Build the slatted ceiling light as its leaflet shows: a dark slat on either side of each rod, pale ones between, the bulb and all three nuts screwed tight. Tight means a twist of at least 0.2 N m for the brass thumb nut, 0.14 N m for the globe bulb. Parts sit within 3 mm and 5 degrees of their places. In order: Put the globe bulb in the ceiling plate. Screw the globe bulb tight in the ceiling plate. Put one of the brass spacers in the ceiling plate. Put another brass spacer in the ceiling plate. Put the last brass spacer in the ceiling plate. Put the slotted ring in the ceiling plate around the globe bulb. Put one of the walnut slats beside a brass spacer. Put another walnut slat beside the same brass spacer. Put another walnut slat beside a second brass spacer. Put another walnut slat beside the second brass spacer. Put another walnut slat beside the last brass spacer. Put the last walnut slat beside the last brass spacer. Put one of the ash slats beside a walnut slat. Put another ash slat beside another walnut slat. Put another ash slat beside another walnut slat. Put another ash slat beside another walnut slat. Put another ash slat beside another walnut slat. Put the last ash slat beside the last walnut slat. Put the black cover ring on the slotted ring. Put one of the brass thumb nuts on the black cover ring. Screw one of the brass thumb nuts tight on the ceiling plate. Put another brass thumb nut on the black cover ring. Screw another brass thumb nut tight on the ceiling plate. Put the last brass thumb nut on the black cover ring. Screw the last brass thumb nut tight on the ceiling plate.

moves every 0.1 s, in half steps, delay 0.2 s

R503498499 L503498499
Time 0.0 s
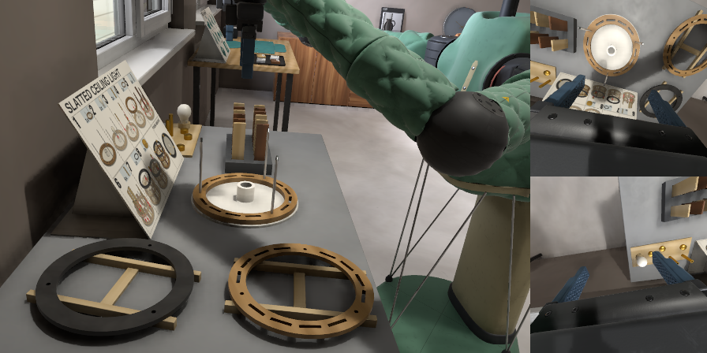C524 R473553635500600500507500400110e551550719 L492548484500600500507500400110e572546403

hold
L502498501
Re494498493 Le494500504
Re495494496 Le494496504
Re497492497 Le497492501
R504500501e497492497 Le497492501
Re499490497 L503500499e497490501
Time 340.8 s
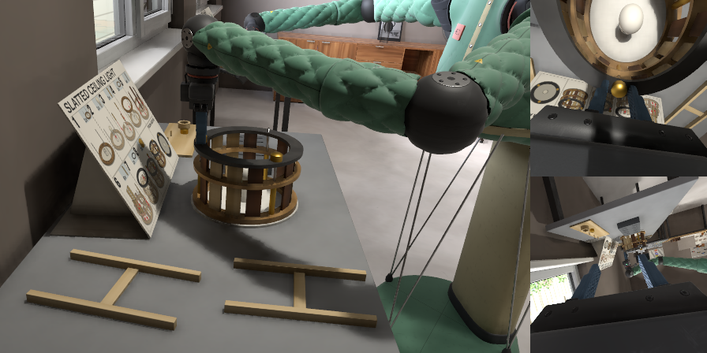C524 R487573683492542410600499490066e615527757 L469589491500600500517500401034e567542411

L503498497500386500500
L503498497500386500500
L503498499500386500500
L500496500500384500500e490516516
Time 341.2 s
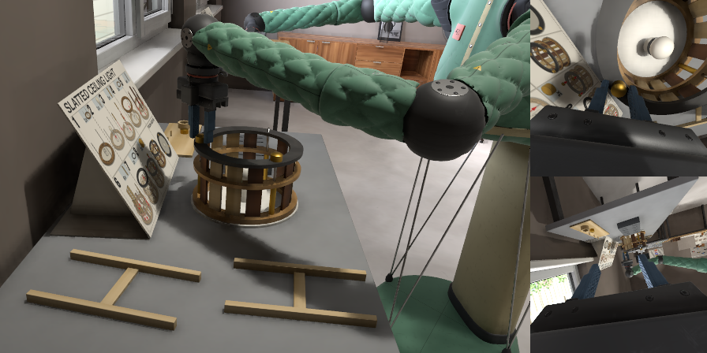C524 R487573683492542410600499490066e615527757 L469589491500600500583500444034e568545412

L503498499498386499500
L503498499497386501500
L503500499499412502500
L503498499502452501500
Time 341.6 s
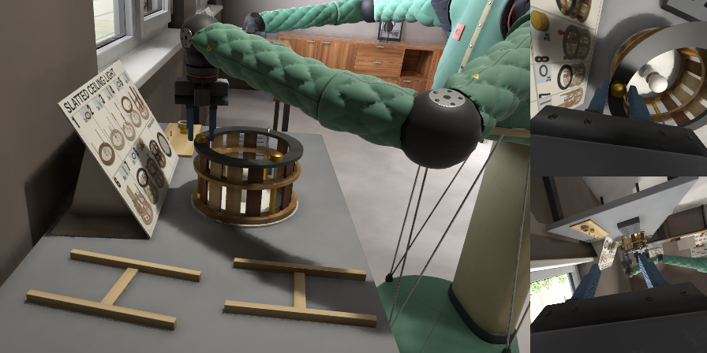C524 R487573683492542410600499490066e615527757 L469588491501600500597499523034e568548413

hold
hold
L501496498500500500466
hold
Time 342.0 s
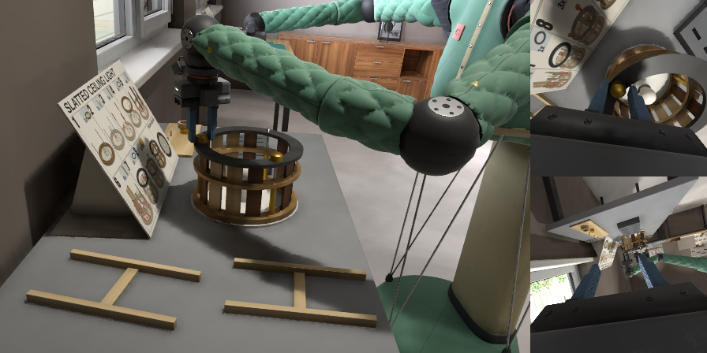C524 R487573683492542410600499490066e615527757 L469589491500600500585500552034e568551414

hold
hold
L503498497500526500500
L503498497500570500500e487484506
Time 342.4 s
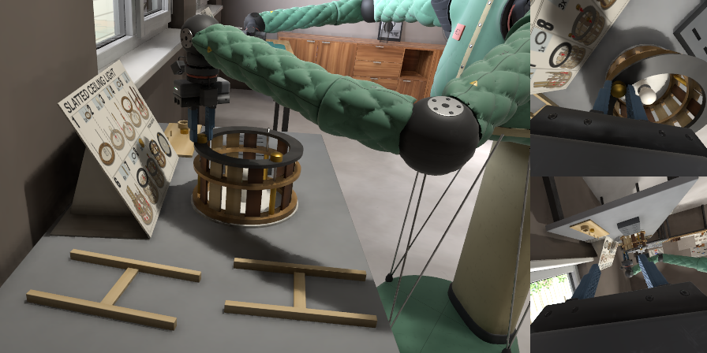C524 R487573683492542410600499490066e615527757 L469589491500600500585499552025e568551414

L503498497500604500500
L503498499500616500500
L503496499500616500500e490484505
L503496499502618501500
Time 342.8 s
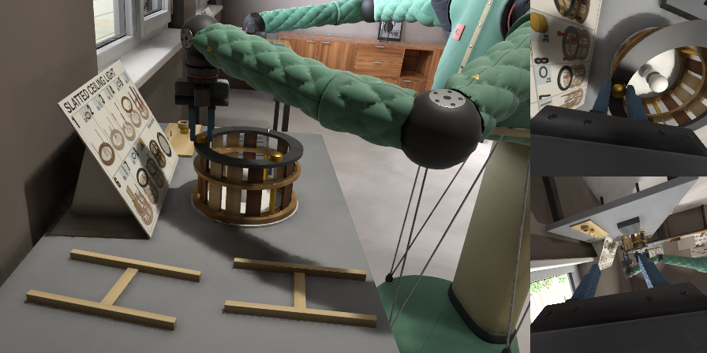C524 R487573683492542410600499490066e615527757 L469589491500600500600500503025e568549413

L501496498502616501500
L501496498500616500500e490486505
L503496499500618500500
L503496499500616500500e487482506
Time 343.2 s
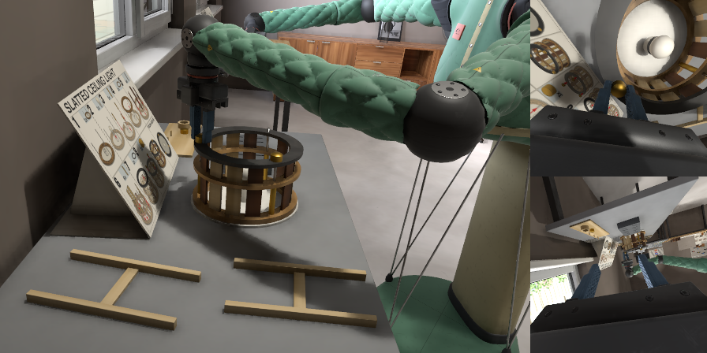C524 R487573683492542410600499490066e615527757 L469589491500600500569500427025e568545412

L501496498500616500500
L503496499500618500500
L503496499501616498500e488488509
L503498499501618498500
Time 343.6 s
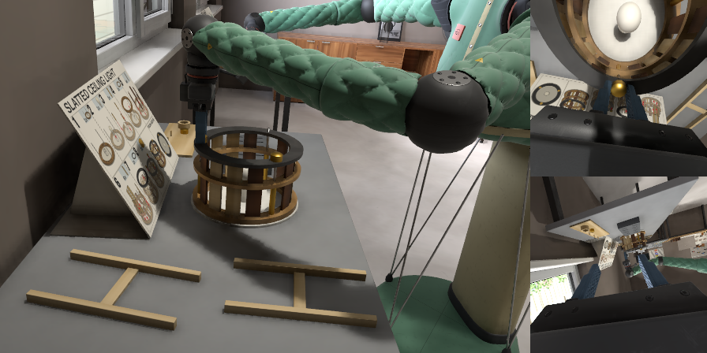C524 R487573683492542410600499490066e615527757 L469589491500600500493500400025e567542411

L503498499500618500500
L503498499502618501500e492490505
L503496499502616501500
L503496497500616500500
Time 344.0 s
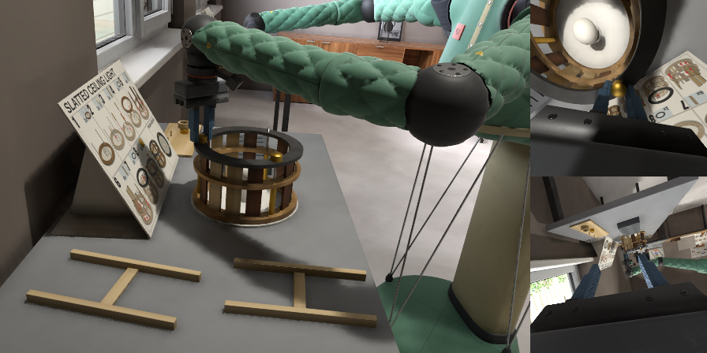C524 R487573683492542410600499490066e615527757 L469589491500600500421500439025e567539411

L503496499500618500500
L503496499500616500500e488490509
L503498499500620500500
L501498496500618500500
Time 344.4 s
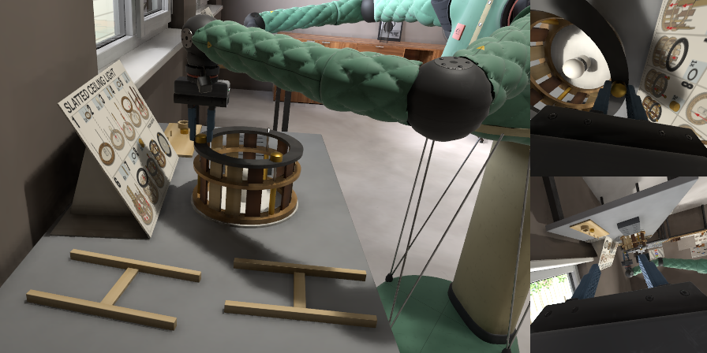C524 R487573683492542410600499490066e615527757 L469589491500600500401500517026e567537410

L501498498501618498500e488488509
L501498498501618498500
L503496499500594500500
L503496499502546501500
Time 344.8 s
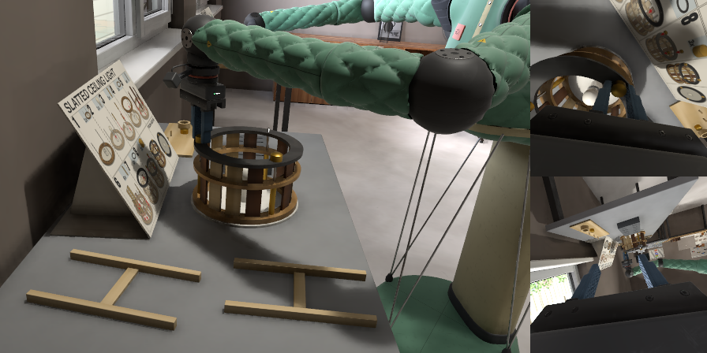C524 R487573683492542410600499490066e615527757 L469589491500600500447501585026e567534410

L503496499502514501500
hold
hold
L503496499500522500500
